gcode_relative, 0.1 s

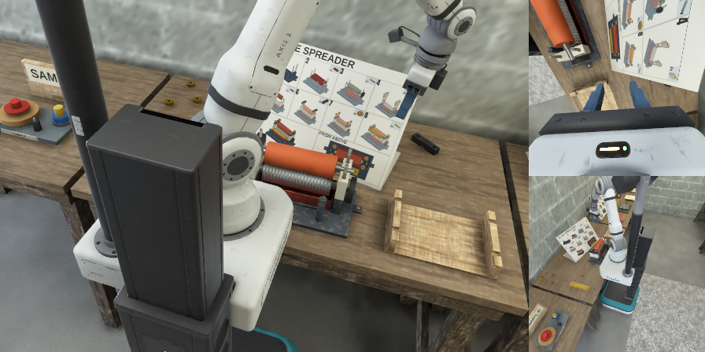R 421 -306 249, 3 13 -99, 98 -20 1, 46. Base. Camera -502 -228 794, 72 19 -67, 31 -95 6

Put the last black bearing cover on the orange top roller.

G91 G1 X13.5 Y-19.1 Z-6.1 A-0.3 B0.0 C-2.3 S46.4
